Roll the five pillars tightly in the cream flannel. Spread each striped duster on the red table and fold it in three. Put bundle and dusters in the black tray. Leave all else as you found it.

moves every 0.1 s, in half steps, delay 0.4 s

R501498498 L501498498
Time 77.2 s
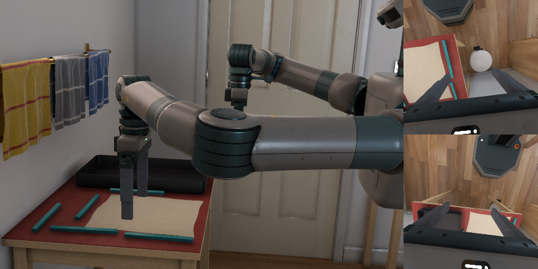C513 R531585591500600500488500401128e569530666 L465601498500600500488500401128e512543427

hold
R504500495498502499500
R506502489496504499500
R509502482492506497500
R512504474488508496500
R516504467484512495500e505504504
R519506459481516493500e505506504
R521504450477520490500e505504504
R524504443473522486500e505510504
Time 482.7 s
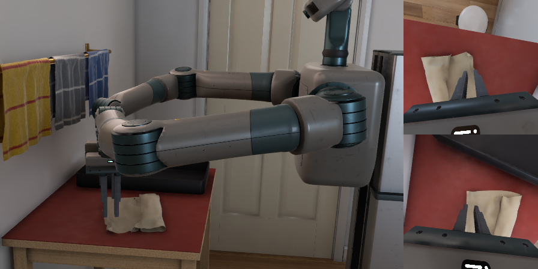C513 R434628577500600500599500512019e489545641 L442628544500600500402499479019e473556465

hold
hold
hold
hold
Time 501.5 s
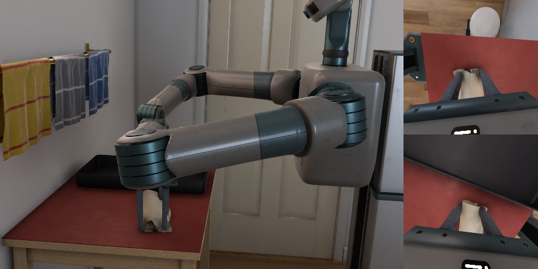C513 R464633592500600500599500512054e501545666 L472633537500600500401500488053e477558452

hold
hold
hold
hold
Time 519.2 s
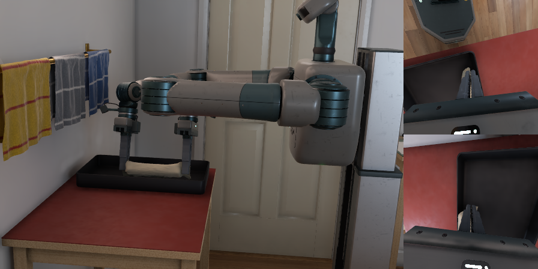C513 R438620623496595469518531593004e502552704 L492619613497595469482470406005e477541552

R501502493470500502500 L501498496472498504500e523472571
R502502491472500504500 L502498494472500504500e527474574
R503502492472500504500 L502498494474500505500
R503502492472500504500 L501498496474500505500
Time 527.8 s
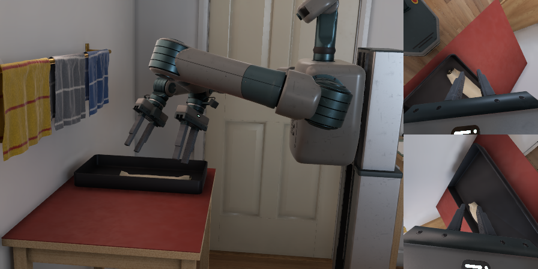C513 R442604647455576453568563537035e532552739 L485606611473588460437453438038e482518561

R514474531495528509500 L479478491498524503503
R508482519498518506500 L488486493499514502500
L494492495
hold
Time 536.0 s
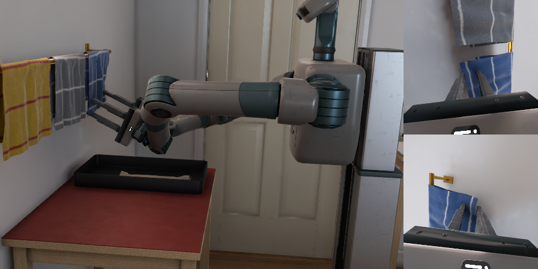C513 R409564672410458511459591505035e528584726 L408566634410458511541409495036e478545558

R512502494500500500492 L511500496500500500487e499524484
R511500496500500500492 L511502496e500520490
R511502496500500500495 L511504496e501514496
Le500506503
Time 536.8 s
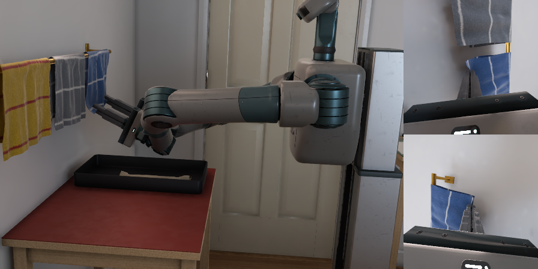C513 R412565671410459511459591505002e530584727 L411567634410459511541409496002e477551554

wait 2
R510496497500500497500 L508496496
R518494496499498494500 L515492497499500494500
R529488495500498490500 L525486494499500489500
R539482495498500486500 L533480493498500483500
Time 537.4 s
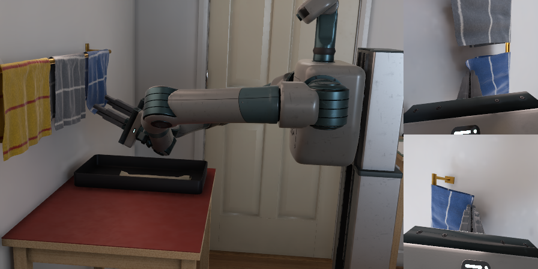C513 R413565671410459511459591505002e530585727 L411567634410458511541409496002e477551554

R548474494497500480500 L542476492497500480500
R552470492498500476500e514460528 L546470493498500476500
R556468493498500473500e512452530 L549468492498500473500
R556468493498500470500e508444529 L550464491498500470500
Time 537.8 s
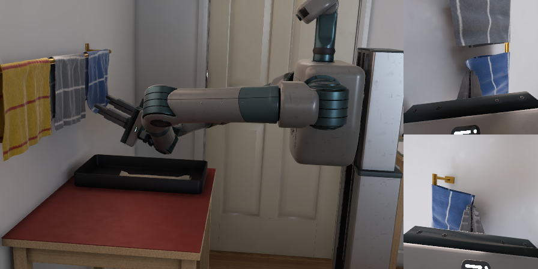C513 R415564671408461510462592504002e531584729 L413567634409461511539408496002e477550553

R559466492497500468500e506442528 L551462489496500469500
R557462491497500465500 L553460490496500466500
R559458492497500462500 L555454492495500464500
R559456492496500459500 L557452491495500461500
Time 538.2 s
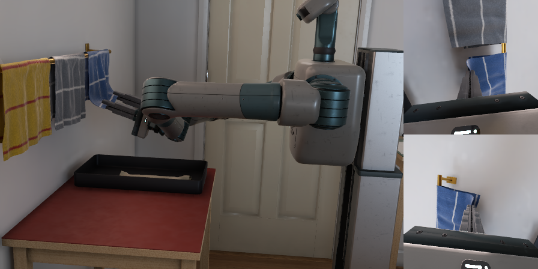C513 R424560670404475511475597503002e534576735 L421562633404475512524403497002e476541548

R559452492496500456500 L560448491496500459500e505442486
R560450491494500455500 L560446491496500456500
R561448489495500454500 L560442491494500455500
R561448489495500454500 L561442489494500455500
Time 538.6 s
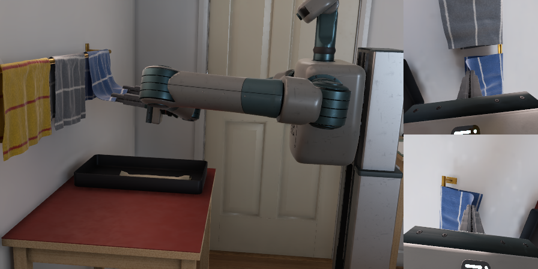C513 R433554669401495511495600500002e534565739 L429556631401495512505400500002e476533544

R564446489495500454500 L563440491494500455500e518418496
R566444490495500454500 L564440489496500456500e528394496
R569442490495500454500 L566436490496498456500e538374494
R570440491495500454500e488402483 L569436490495498454500e547370491
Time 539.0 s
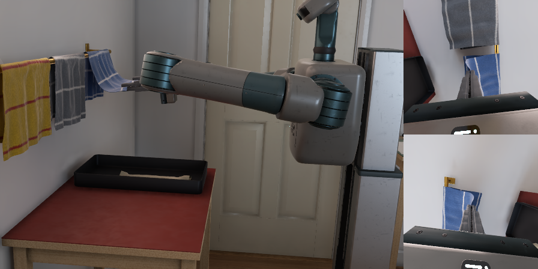C513 R441547669402517511517599497002e533554739 L438548630402517512483401503002e477525543

R570440488495500454500e499392484 L571436489495500454500e554372486
R570440488496500456500e514380488 L571436489495500454500e558378484
R571444489496500456500e527378491 L573442488496500456500e557396486
R573448488495498458500e537382491 L571446489495500458500e543426493
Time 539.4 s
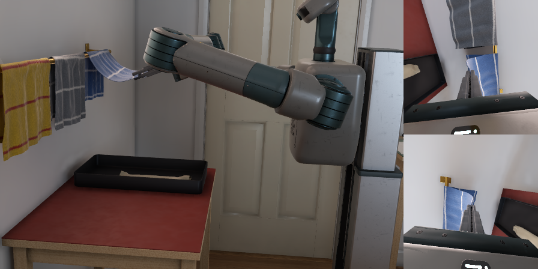C513 R452538668410542510541591495002e530538738 L447538629409541511459409505002e481510542

R574452489495498458500e541390489 L573452491496500459500e535444497
R571454489496500459500e541398486 L571456489496500459500e537446498
R571458489496500459500e538408484 L573458488495500461500e536452500
R571460487495500461500e535420481 L573460488495500461500e537454498
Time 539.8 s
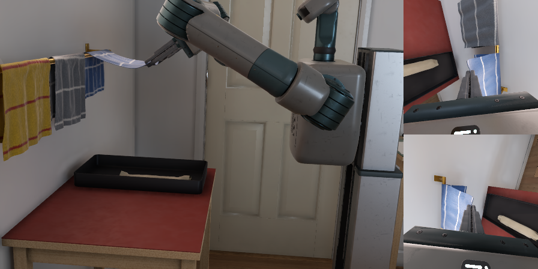C513 R463528666423563509562578493002e531519735 L459528628423563509438422508002e490489539

R571464487495500464500e532430482 L571464487497500462500e534458499
R567468486497500465500e527438481 L565470487497500465500e526468500
R561474487497500468500e527444481 L561476487497500468500e516482502
R555480484496500469500e525448481 L555482484496500469500e514484501
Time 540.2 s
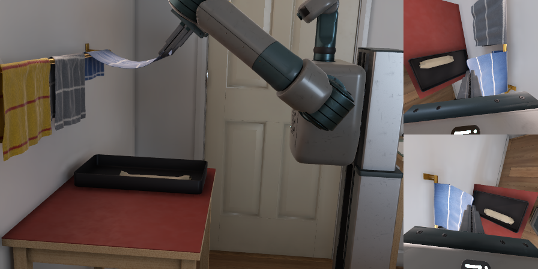C513 R476520665442581507581559491002e539498733 L472520626441581506420441510002e499477539

R551486484498500470500e523452480 L551486484496500472500e517482498
R547488481496500472500e520456480 L547488481496500472500e514484495
R542490482498500476500e515462481 L540490481497500475500
R535490481497500480500e509470482 L533492480499500479500
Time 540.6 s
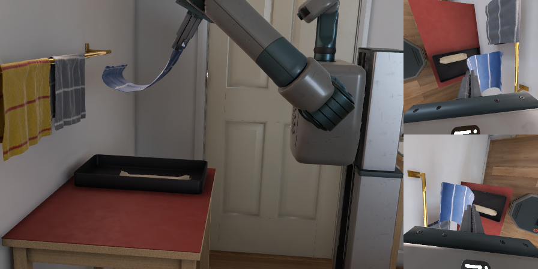C513 R485515663457590505590543490002e543490730 L481515624457590505411456511002e502473538

R526494482498500483500e502480484 L526494482498500483500
R518496486e497490488 L519498485499500489500
R512498491499500492500
hold
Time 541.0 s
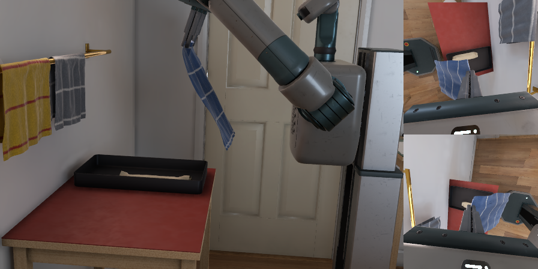C513 R493513660473596503596527489002e548481726 L489513622473596503405473512002e505470537

R505498496 L505498496500500497500
hold
hold
hold
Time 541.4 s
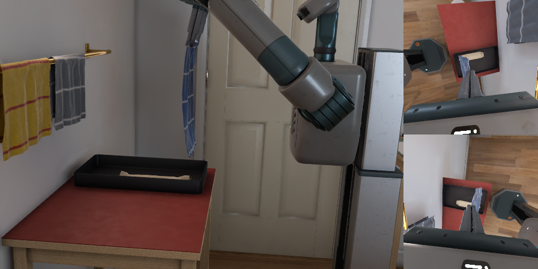C513 R496513658479598502597521489002e548480725 L492513620479598502403479512002e504470537

hold
hold
R504498495
hold
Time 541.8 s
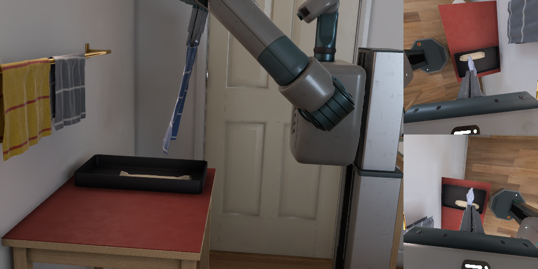C513 R496513658480598502597520489002e548480725 L492513620480598502403480512002e504470537

hold
hold
hold
hold
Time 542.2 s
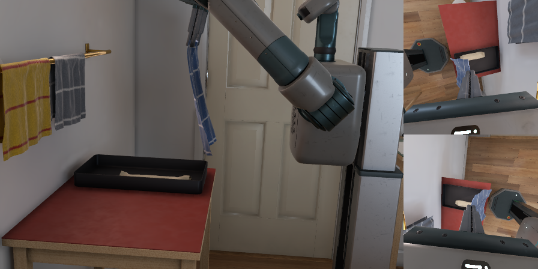C513 R496513658480598502597520489002e548480725 L492513620480598502403480512002e504470537

hold
hold
hold
hold
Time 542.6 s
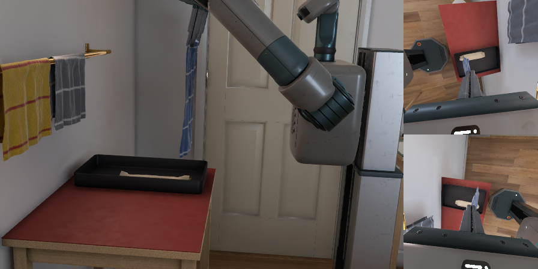C513 R496513658480598502597520489002e548479725 L492513620480598502403480512002e504470537

hold
hold
hold
hold
